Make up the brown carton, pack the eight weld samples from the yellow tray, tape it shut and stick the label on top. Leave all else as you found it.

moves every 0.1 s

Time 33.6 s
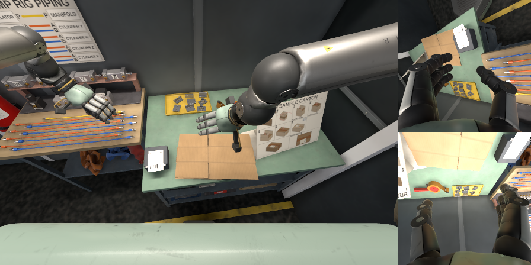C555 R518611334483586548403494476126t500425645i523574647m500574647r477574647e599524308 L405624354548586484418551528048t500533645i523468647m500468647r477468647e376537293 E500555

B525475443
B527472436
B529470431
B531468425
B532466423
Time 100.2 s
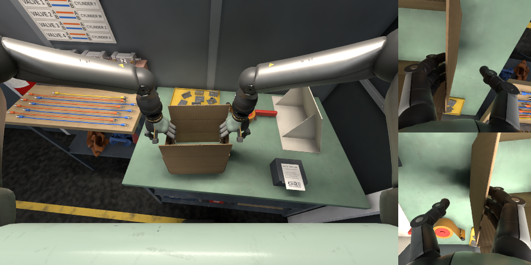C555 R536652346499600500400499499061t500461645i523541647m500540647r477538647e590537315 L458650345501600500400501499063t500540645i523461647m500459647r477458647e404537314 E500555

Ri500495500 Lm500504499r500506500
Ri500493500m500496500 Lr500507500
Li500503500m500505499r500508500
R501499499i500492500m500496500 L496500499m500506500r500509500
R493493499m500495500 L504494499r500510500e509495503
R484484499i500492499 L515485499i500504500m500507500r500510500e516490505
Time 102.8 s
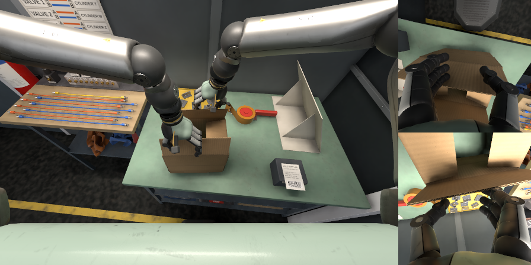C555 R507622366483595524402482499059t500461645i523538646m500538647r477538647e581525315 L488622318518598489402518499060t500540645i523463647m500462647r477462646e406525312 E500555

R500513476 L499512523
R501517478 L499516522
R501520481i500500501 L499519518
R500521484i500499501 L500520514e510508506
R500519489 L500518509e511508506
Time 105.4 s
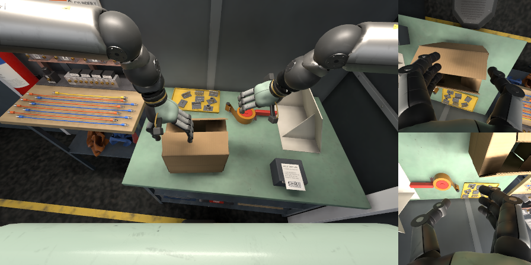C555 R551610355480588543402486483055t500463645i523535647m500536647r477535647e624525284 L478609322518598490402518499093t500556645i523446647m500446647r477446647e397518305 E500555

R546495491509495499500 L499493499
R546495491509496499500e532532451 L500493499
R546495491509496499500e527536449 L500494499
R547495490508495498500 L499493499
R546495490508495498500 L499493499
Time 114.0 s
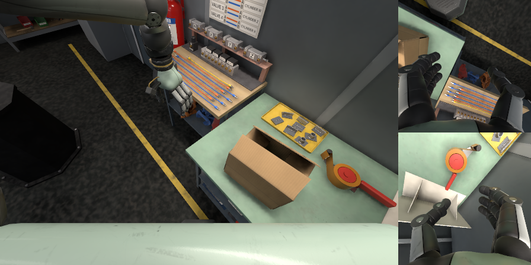C555 R661605309527596511519483597055t500463645i523535647m500536647r477535647e640529229 L475605354506600494412508547093t500556645i523446647m500446647r477446647e416510310 E500555

hold
R499501498 L499501499
R499506498e501509502 L499507498e502508501
R499513499e501518502 L499514498e502516501
R499520499e501523503 L499520499e502522501
R499524499e501523502 L499524500e502524502
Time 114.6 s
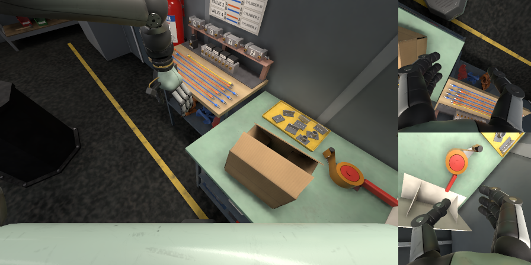C555 R661605309527596511519483597055t500463645i523535647m500536647r477535647e641529229 L475606354506600494412508547093t500556645i523446647m500446647r477446647e417511310 E500555

R499524499e501523502 L499525499e502524502
R499521499e501523502 L499522498e502522501
R499518498e501522502 L498519498e502521501
R499517498e501521502 L498518499e502520501
R498518498e501521502 L499519499e502521501
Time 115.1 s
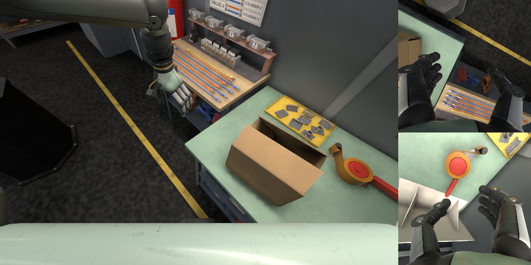C555 R661607309527596511519483597055t500463645i523535647m500536647r477535647e641529229 L475607354506600494412508547093t500556645i523446647m500446647r477446647e416512310 E500555

R498519499e501522502 L499520499e502521501
R499518499e501522502 L499518499e502520501
R499517499e501521502 L499517499e502519501
R499517498e500520502 L499517499e502519500
R499515498e500521502 L499515498e502519499
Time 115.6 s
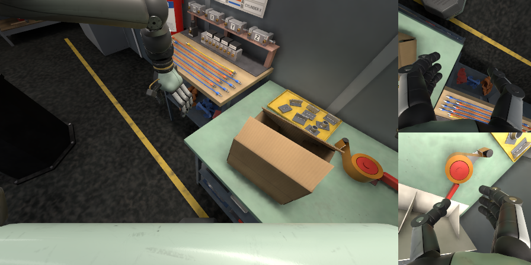C555 R661606309527596511519483597055t500463645i523535647m500536647r477535647e641529229 L475607354506600494412508547093t500556645i523446647m500446647r477446647e416511310 E500555

R499509499e500518502 L499509498e502514499
L499503499
hold
hold
hold
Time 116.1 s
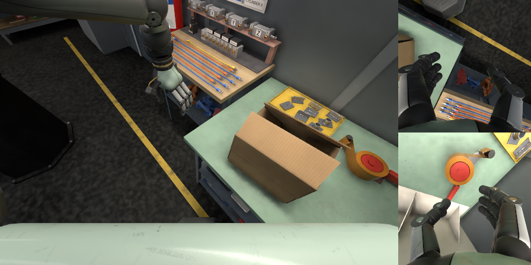C555 R661605309527596511519483597055t500463645i523535647m500536647r477535647e641528229 L475605354506600494412508547093t500556645i523446647m500446647r477446647e417510310 E500555

hold
R508509495499507502500e500498507
R517519492498515503500e499494513
R520523491497517504500e499495517
R520523491497517504500e500498518
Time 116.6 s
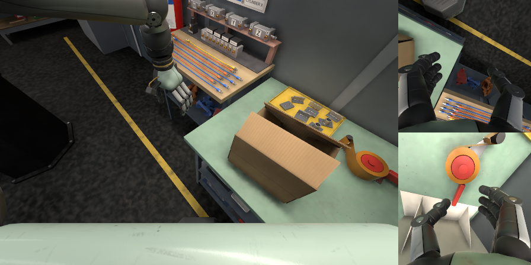C555 R668613306524597502540489591055t500463645i523535647m500536647r477535647e640526233 L475605354506600494412508547093t500556645i523446647m500446647r477446647e417511310 E500555

R520522491498517503500e500499519
R520522491498517503500e499499521
R520522491498517504500e499501524
R520522492498517504500e499504526
R520522492498517504500e498504529 L499499499
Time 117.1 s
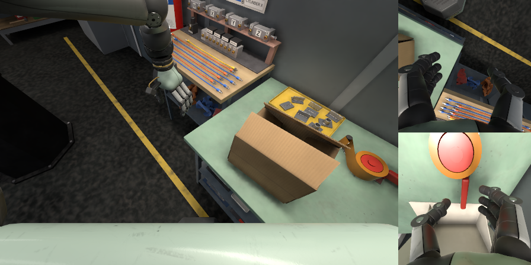C555 R680626301515598490568497574055t500463645i523535647m500536647r477535647e640527245 L475605354506600494412508547093t500556645i523446647m500446647r477446647e416511310 E500555

R518521491498515503500e498507527
R511512494499509501500
R503503496500503500500
hold
R498498498500500500500
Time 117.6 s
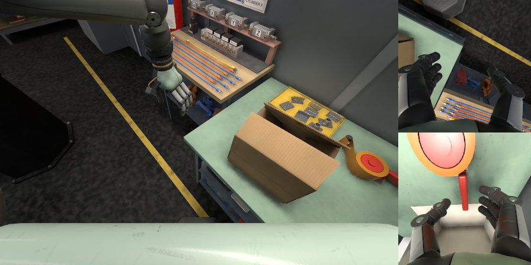C555 R684631300511598487576500565055t500463645i523535647m500536647r477535647e639528251 L475605354506600494412508547093t500556645i523446647m500446647r477446647e416510310 E500555

hold
hold
hold
hold
R498498498
R498497498
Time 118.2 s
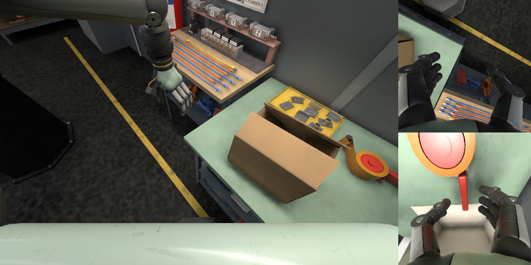C555 R684631300511598487576500565055t500463645i523535647m500536647r477535647e639528252 L475605354506600494412508547093t500556645i523446647m500446647r477446647e416511310 E500555

hold
hold
hold
R498521498
R497541497
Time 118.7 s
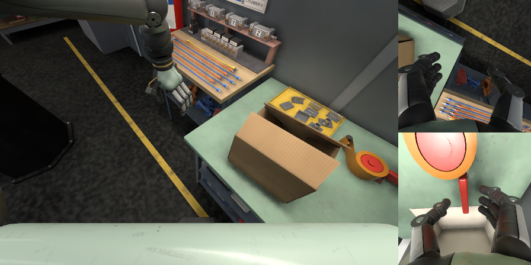C555 R684637299511598487576500565055t500463645i523535647m500536647r477535647e640530252 L475605354506600494412508547093t500556645i523446647m500446647r477446647e417510310 E500555

R497541496
R498527498
R498514499
R498506499
hold
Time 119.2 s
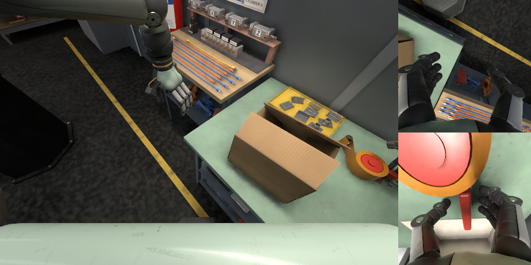C555 R683648299511598487576500565055t500463645i523535647m500536647r477535647e640537255 L475605354506600494412508547093t500556645i523446647m500446647r477446647e416511310 E500555

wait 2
Rt500502500i500498500m500498500r500498500
Rt500505500i500495500m500495500r500495500
Ri500495500m500495500
Rt500505500i500495500m500495500r500495500
Rt500505500i500495500m500495500r500495500
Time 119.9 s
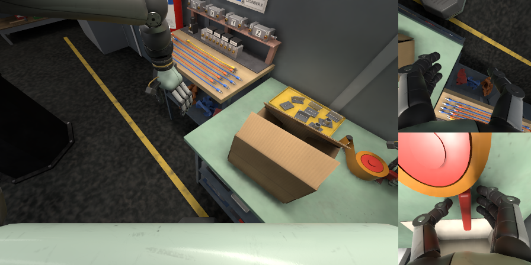C555 R683648299511598487576500565046t500467645i523531647m500531647r477531647e640537255 L475605354506600494412508547093t500556645i523446647m500446647r477446647e416511310 E500555

Rt500505500i500495500m500495500r500495500
Rt500505500i500495500m500495500r500495500
Rt500505500i500495500m500495500r500495500
Rt500505500i500495500m500495500r500495500
Rt500505500i500495500m500495500r500495500
